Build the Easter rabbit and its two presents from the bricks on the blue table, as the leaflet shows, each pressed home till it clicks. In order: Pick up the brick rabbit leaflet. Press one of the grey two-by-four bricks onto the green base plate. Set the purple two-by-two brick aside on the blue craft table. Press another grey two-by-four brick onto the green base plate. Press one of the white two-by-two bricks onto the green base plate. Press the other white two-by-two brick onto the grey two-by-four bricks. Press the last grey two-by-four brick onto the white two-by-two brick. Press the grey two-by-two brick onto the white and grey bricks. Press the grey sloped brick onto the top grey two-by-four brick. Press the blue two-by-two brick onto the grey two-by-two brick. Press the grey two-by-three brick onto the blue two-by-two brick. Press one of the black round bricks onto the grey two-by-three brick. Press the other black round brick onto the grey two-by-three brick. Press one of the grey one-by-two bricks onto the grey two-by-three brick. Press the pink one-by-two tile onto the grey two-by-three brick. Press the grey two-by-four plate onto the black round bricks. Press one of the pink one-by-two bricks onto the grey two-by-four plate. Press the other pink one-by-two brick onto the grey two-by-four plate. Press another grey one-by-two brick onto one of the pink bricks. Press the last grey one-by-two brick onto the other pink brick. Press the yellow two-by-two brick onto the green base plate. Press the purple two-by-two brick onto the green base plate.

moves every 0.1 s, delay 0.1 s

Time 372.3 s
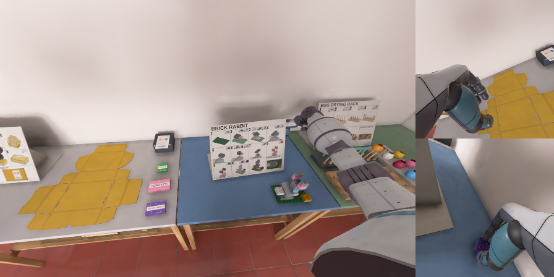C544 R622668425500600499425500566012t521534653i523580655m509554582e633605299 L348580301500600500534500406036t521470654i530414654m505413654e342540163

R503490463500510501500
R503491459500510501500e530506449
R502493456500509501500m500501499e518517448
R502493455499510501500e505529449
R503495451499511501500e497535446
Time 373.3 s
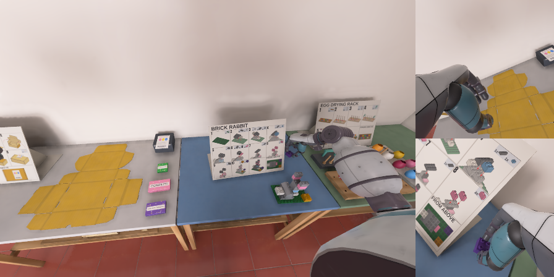C544 R626660380499600500458500591013t521534653i523579655m509556579e645622244 L348580301500600500534500406036t521470654i530414654m505413654e342541163

R498504444499515499500
R496506444499514500500
R496507447499512500500
R495508450499511500500e478513449
R496507458499510500500e477512457
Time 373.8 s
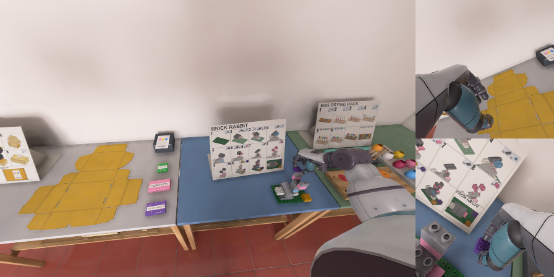C544 R625662353500600500481500598013t521534653i523579655m509556579e638629214 L348580301500600500534500406036t521470654i530414654m505413654e342541163

R496507466499510500500
R497507478499508500500
R498509489499505500500
R500508498
hold
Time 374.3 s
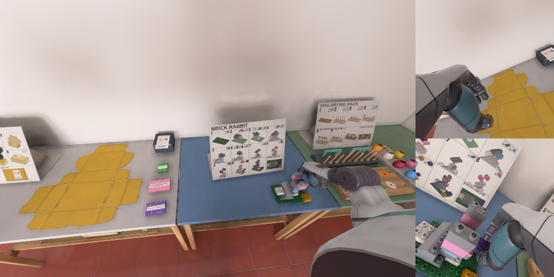C544 R624665340500600500494500600013t521534653i523579655m509556579e631633204 L348580301500600500534500406036t521470654i530414654m505413654e342541163

hold
hold
hold
R500503499499501500500
R501507498498501501500
R501508499
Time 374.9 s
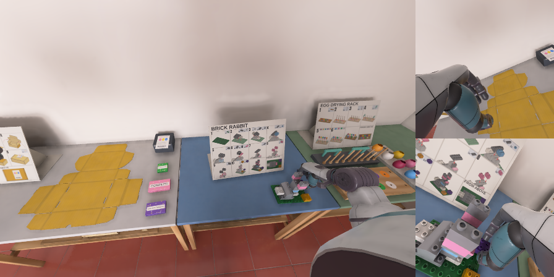C544 R624667340500600499495502600013t521534653i523579655m509556579e630633204 L348580301500600500534500406036t521470654i530414654m505413654e342541163

R501506500
R500504501
R499503501
R499502500t505527492
R500501498
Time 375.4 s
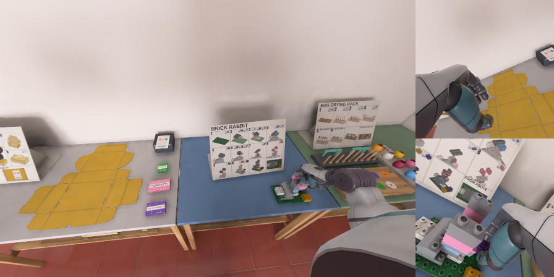C544 R624669340499600498495502600013t521534653i523579655m509556579e630633204 L348580301500600500534500406036t521470654i530414654m505413654e342541163

R502501499
R502501501
R500501502
hold
R500501500
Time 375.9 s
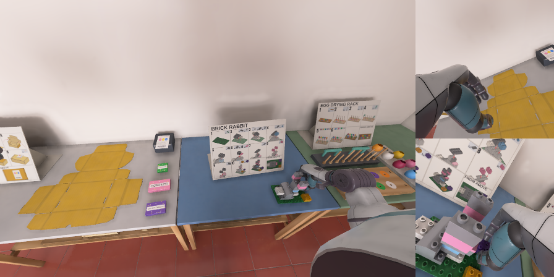C544 R624670340499600498495502600013t522534653i523579655m509556579e630633204 L348580301500600500534500406036t521470654i530414654m505413654e342541163

R502502499
R501502499
R500503499
R499505500
R499507500
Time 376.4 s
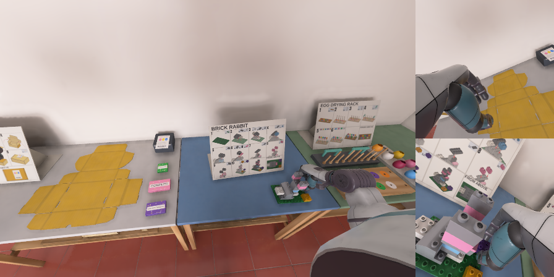C544 R625670340499600498495502600013t522534653i523580655m509556579e630633204 L348580301500600500534500406036t521470654i530414654m505413654e342541163

R500509500
R500510500
hold
Rt502526492
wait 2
R500504500t501513497i502486496
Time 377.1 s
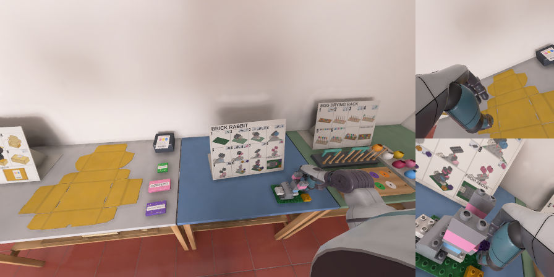C544 R625671340500600498495502600013t521534653i523579655m509556579e630633204 L348580301500600500534500406036t521470654i530414654m505413654e342541164

R500501500t501500500i500499500
Rt500499500i500501500
R500501500
Rt500500499i500501500
hold
Rt500496500i499505500m500500501
Rt500493500i499508499m500499506
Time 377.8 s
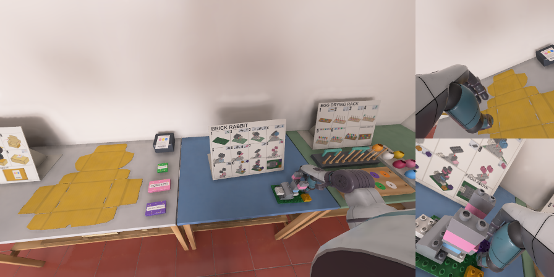C544 R624671340499600498495502600018t521531653i523582655m509556579e630633204 L348580301500600500534500406036t521470654i530414654m505413654e342541163

Rt500495500m500500507
Rt500499500i500503500m500500507
R500496500m500500507
R500489500i500499500m500499506
R501480500i500499500m500500503
